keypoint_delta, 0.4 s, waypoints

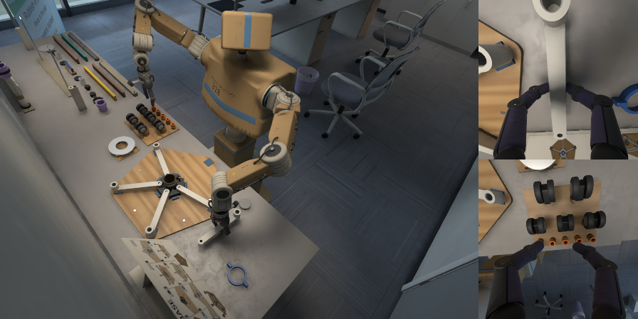R -391 878 1109, 0 100 0, -59 0 81, 47, tips 0 -32 146, 0 32 147. L 10 1025 476, 0 100 1, 67 0 -74, 19, tips 0 17 145, 0 -18 146. Base. Camera 1067, 7 76 64, 100 -9 0

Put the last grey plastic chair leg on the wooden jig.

R500500500503500497498500504t500500500i500500500 L474426561490500509510500487t500467481i500547467 B500500500
